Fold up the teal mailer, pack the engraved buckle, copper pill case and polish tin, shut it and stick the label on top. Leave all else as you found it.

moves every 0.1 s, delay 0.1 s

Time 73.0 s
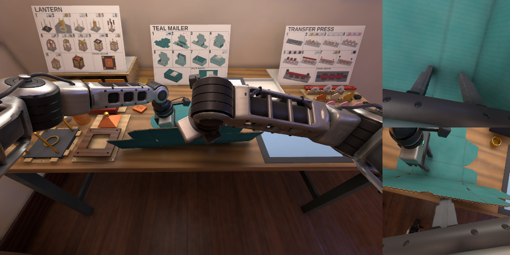C547 R507587323497589546588481542000e578556297 L484629356521598501506500400052e427547307 E503548

hold
R500501499
R500506492502500500500
R501513483504500500500
R502522472506500500500
R503529465507500500500
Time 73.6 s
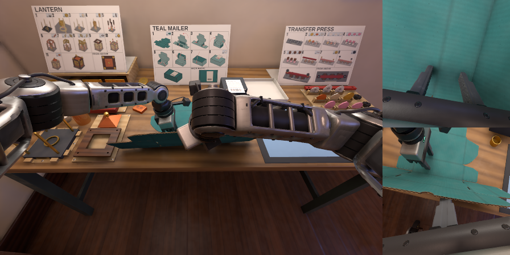C547 R507591317497586551588479541000e579560295 L485629356521598501506500400052e428547307 E503548

R502526469
R501521475
R501519470496500500500
R502515464492501500500e496513494 L499506497
R501500470488506503500e493501502 L499498497
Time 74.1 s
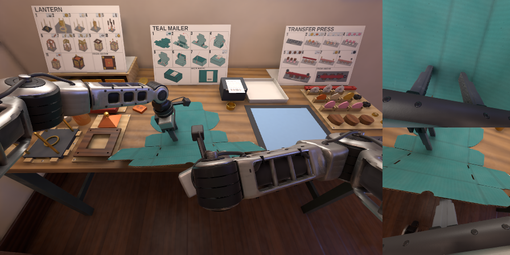C547 R508603299497585552589478541000e578570290 L485629356521598501506500400052e427547307 E503548

R500486482485513505521e493490509 L498487498500499500497
R499484499485517506500e499482511 L491473502500494498500e483481499
R500490517488517506540e508476510 L482466503500487495488
R502504536492514505527e516474507 L466474504499476491500
R502517549496511504526e516484502 L452483506498466488485
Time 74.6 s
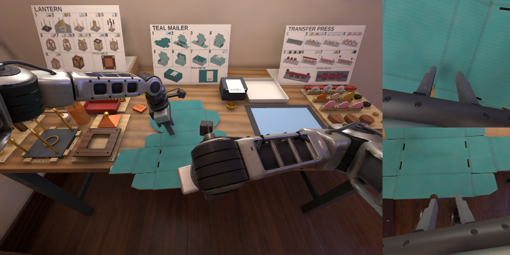C547 R508599298498595531598495520048e580560295 L479617356526597505520499402039e414539304 E503548

R503524553498509503500e509496498 L446487507498461486500
R503527550501507502516 L448488509498461485485
R502530539505504502500 L457494511496464481500
R501532526508502502503 L467502515494467477491
R500532516511501501500 L479509519493471473500
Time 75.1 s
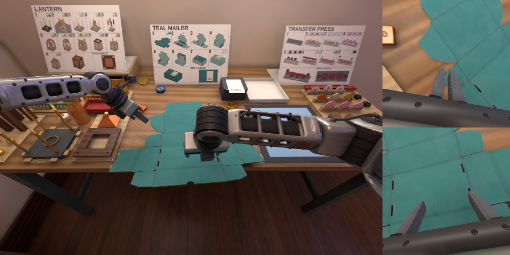C547 R510613322498595532600500506088e582562292 L452612361545586524576477439000e393541288 E503548

R499530510515500501500 L490513521493476470500
R499526504521499501500 L496513518495482475500
R500521500525499501500 L499509513497488483500
R500517499522500502500e500517488 L500504506498494491500
R499515501517500502500
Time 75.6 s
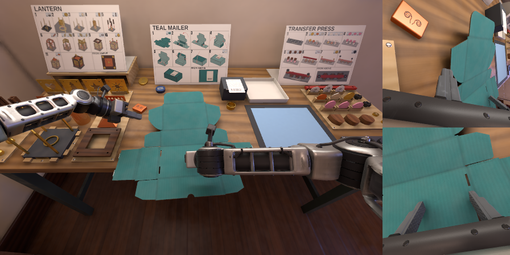C547 R510627326497578563600500506088e583572286 L448617370567565536574439472000e395554286 E503548

R499512501509499501500
hold
hold
hold
hold
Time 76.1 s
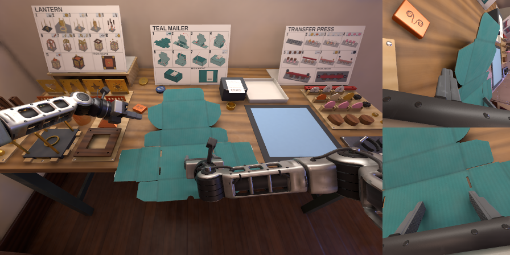C547 R509628327495567574600500506088e582574286 L448617370568564536573438473000e395555286 E503548

hold
L500501502
L501501503
hold
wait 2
L506509501501499500500
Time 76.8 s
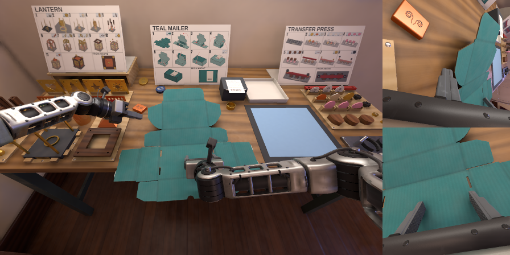C547 R509628327495567574600500506088e582574285 L448617371568564536574438473000e395555286 E503548

L513517502
L519519506500499500500e514508509
L522517510499499500500
L525510512493499500500
L526500512486499499500
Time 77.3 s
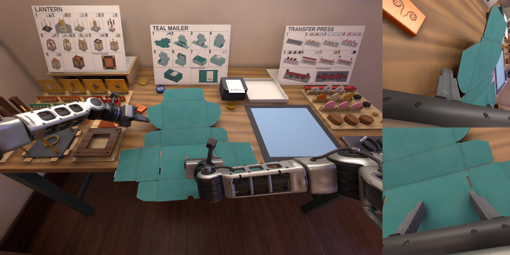C547 R509628327495567574600500506088e582574286 L457625373567564537574437475000e404559292 E503548

L524485506480500498500
L519474496476501498500
L513468487477501499500
L508468481480501499500e497475507
L506469476483500499500
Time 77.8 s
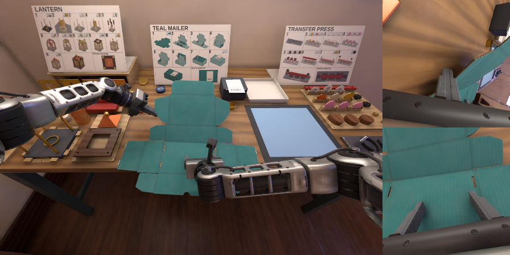C547 R509628327495567574600500506088e582574285 L465615373569571514572431498000e412552300 E503548

L507470474487500499500
L509473471492500499500
L512477467
R502513498 L514481464501501499500
L515485463504501500500
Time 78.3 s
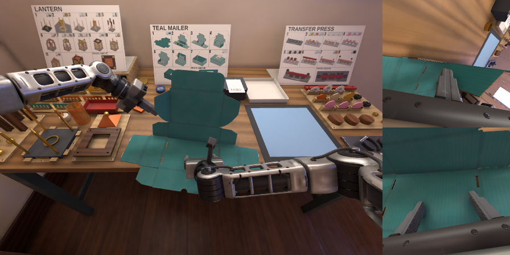C547 R509627327495567574600500506088e582574285 L471599356569572500572431511000e398539294 E503548

L512491464504501500500e478489481
L508496467504501500500e481490482
L504501469503500500500e484492484
L503505469
L503508469
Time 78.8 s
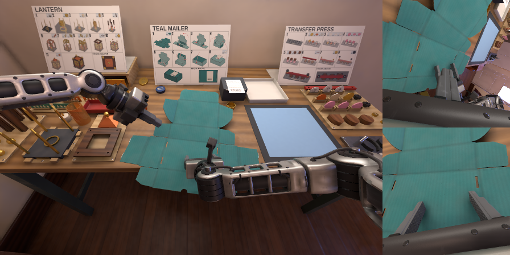C547 R509627327495567574600500506088e582574286 L475596336569572506572431506000e388534284 E503548

L503511470
L502512474
L501511480
L501507490
L501503498
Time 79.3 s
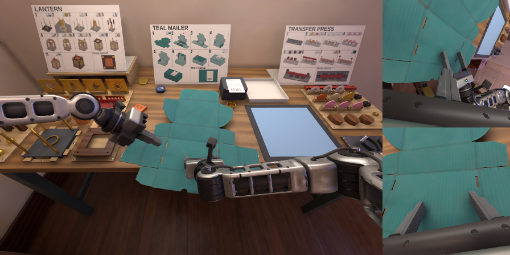C547 R509627327495567574600500506088e582574286 L476601323569572505572431506000e385535280 E503548

hold
L500500502
L499497510
L498493521
L497489537
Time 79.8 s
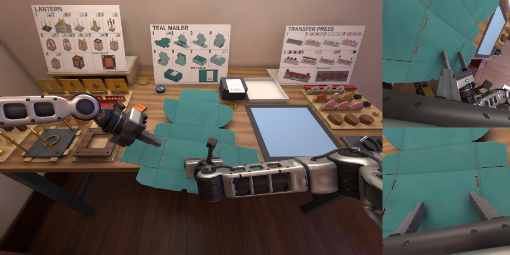C547 R509627327495567574600500506088e582574286 L476599326569572505572431506000e385535281 E503548

L494488551498500500500e517499521
L490493553496500500500e521500524
R502512498495500500500 L484498547496500500500
R502513497489500499500 L470501535500500501500
R502514498483500499500 L456501525504500502500
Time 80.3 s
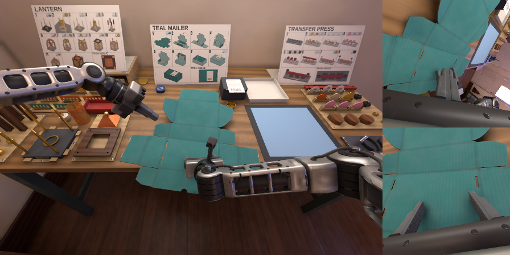C547 R509627327496571571600500506088e582573286 L467596351569573502572431508000e394537290 E503548

R502515498477500499500 L450503518506500503500
R502515497474500498500e497488509 L453509514506499504500
R502516497473499498500e494488510 L469525508507499507500
R502516496473499498500 L484542499507499511500
R503516496473499498500 L495553494508498513500e499507498
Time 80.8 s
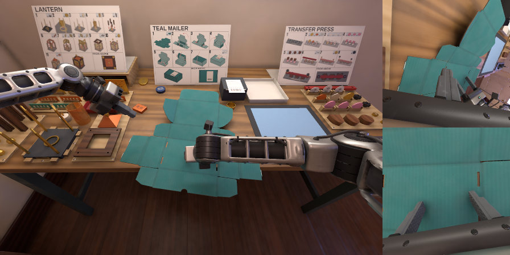C547 R510628328497592540600500506088e581567291 L448604356562578511578438501000e390539286 E503548

R503516496473499498500 L499555492509498513500e501507500
R503515496477499498500 L501542493507499509500e502507501
R503515496482499499500 L501527496504499506500
R503514495489499499500 L500514499
hold
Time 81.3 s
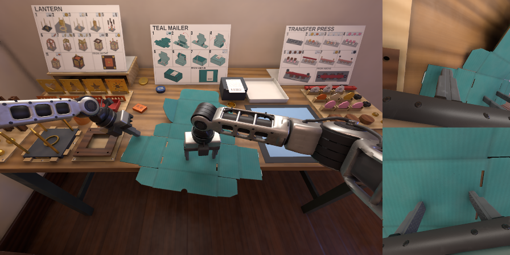C547 R510629328500600502600500507088e574564295 L447626353547585522588452496000e391542286 E503548

L500500501
hold
L500500501500500502500
R503511496 L502500505502502509500
R503509496 L505499510504503517500
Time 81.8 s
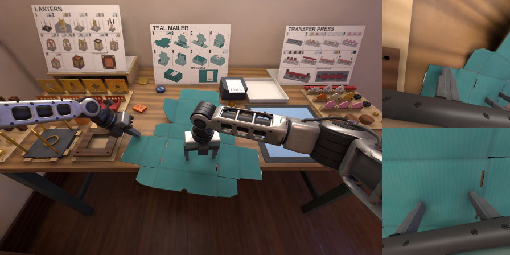C547 R510629328500600501600500507088e573564295 L448626353542588523590458495000e392541288 E503548

R503507496 L507497515506504526500
R503506496 L507497518507505532500
L504504514506504524500
R502506496 L501513505503502512500e516506510
L498514495501500505500e503510501
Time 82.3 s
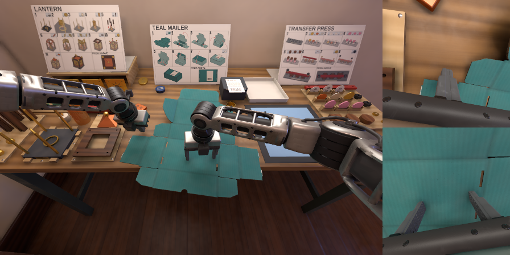C547 R510629327500600501600500507087e573564295 L450628359505595530599499486000e406535299 E503548

L498509488e496506497
L496505480500496500500
L493504473499492500500
L492504471499490500500
L493504472498490500500
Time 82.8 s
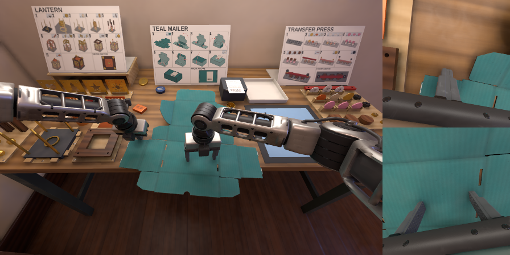C547 R510630327500600500600500508088e574564295 L448630351501595532600500494000e402536297 E503548

L494504474498492500500
R500506500501501500500 L495503478498493500500
R500508500506500501500 L497496488
R500511500513500501500 L499487500498498499500e498491499
R501512500519500502500 L500482507496492494500e498489499
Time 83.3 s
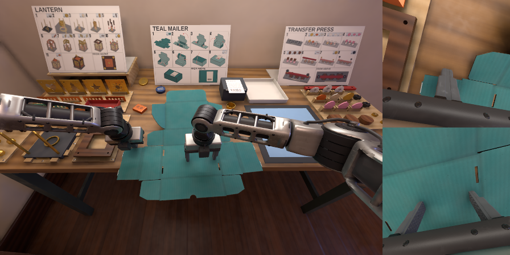C547 R510630327499599511600500507087e576564294 L445627343498595531600500507000e396535293 E503548

R501512499522500502500 L500484509493484489510
R501512499523500502500 L501486510490476483507
R501512498522500502500 L502486511488471478500
R501512498522499502500 L502486511487468477506
R502511498521499502500e505516489 L502486511487467477513
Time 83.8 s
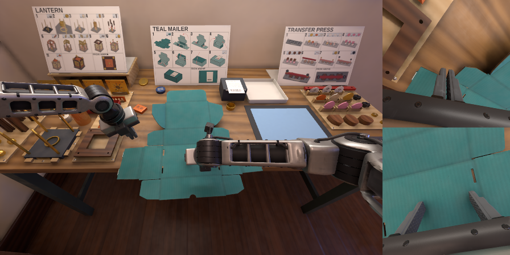C547 R510629327496586550600500507087e582568290 L446619347516597518585477547004e393534290 E503548

R501511498518499501500e502514491 L502486511488467476500e492504491
R501511498513499501500e501512491 L502486511488468476507
R501512498506499501500e501507494 L503487512486468478500
Re501503497 L503490512483468479505
L504493513480469480500
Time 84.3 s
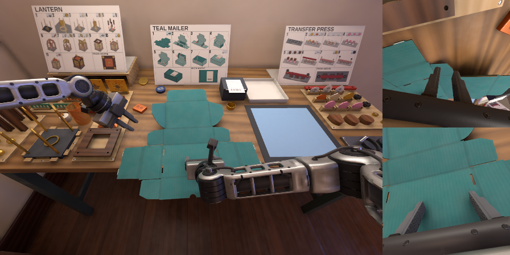C547 R510628327494567574600500508088e583573286 L447610353550585515519473594029e389537285 E503548

L505497513477470481500
L506500514475472482500
L506501514474473483500
L506501514474472483500
L506501514474472483503e509519504
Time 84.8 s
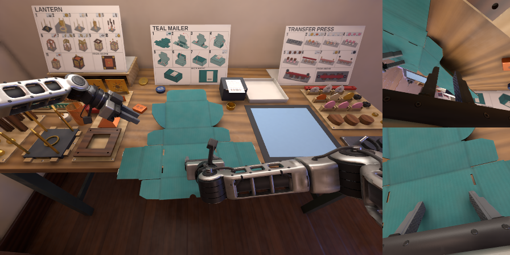C547 R510628327494567574600500508088e583573286 L450609360571570511463523590029e394544290 E503548

L506501514474473483500e509527501
L505502514474472483503e507527498
L505502514474472483500e506521497
L505501514475473483500
L505501511480479487500
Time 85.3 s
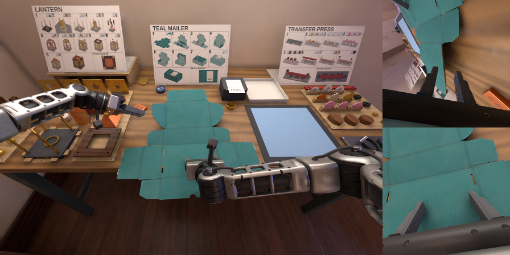C547 R510628327494567574600500508088e583573286 L453609367582553520444570544033e398554289 E503548

L503501508487486491500
L502501505493493496500
L500501502498498499500
hold
hold
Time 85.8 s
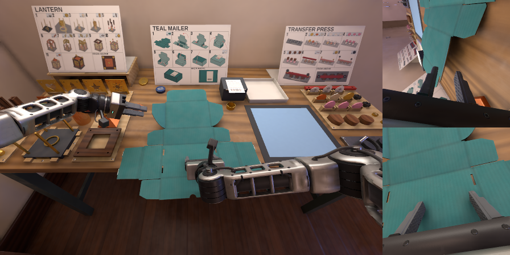C547 R510628327494567574600500508088e583573286 L454609370584548527447582521033e399557289 E503548

L508503504501500500500
L515506506
L519509507501500500500
L518510508502500500497
L517509507e513510505
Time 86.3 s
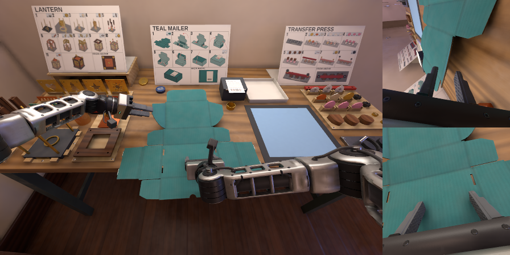C547 R510628327494567574600500508088e583573286 L460611372584547527447582522033e402558291 E503548

L513508505
L507506503
L502502502500500500470
hold
hold
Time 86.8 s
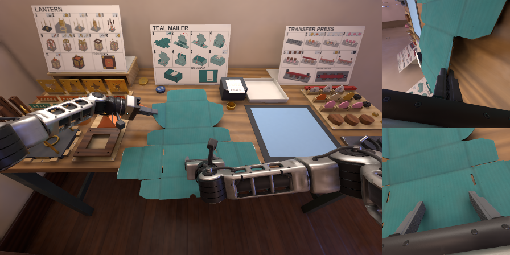C547 R510628327494567574600500508088e583573286 L465614373584547528447581523002e407561292 E503548

hold
L501500500501500500500
L501493496508500501500
L501486491516500501500
L501481486521501500500
L501480482523502499500
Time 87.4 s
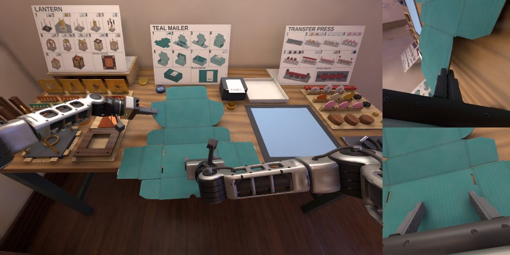C547 R510628327494567574600500508088e583573286 L465609370583542536446575537002e397562285 E503548

L502480478526504498500e483520465
L502481475528506496500e492531461
L501483472529509495500e501533464
L501486471529511495500e509533470
L501490472528514495500e513527480
